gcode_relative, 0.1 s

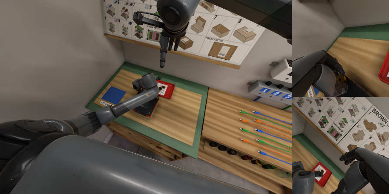R 504 47 453, 0 0 -100, 100 0 0, 96, tips 17 -13 122, 29 106 123, 6 107 125, -18 107 121. L 563 185 102, 0 -1 -100, -55 -84 1, 19, tips 18 -28 123, 25 -63 123, 6 -64 124, -13 -40 65. Base. Head 16 56. Camera 120 18 711, 54 16 -83, 28 -96 0

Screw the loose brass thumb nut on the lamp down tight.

T2 G91 G1 X-0.1 Y-0.6 Z-0.1 A0.1 B0.0 C-11.9 S3.6
T2 M100 (ring) 0.0 -0.1 -1.8
